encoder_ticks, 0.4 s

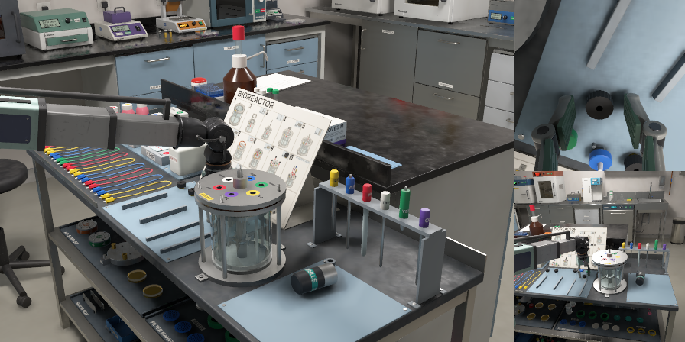R joints 16 79 126 126 0 -79 -46, 723 -195 808, 0 0 -100, -50 87 0, 48. Torso joints 681. Base. Camera -18 -1361 1501, 55 75 -38, 80 -60 -2
2232,2947,126,126,2048,1152,1526,48,681,0,0,2048

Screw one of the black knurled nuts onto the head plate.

2232,2944,126,126,2048,1155,1526,8,681,0,0,2048
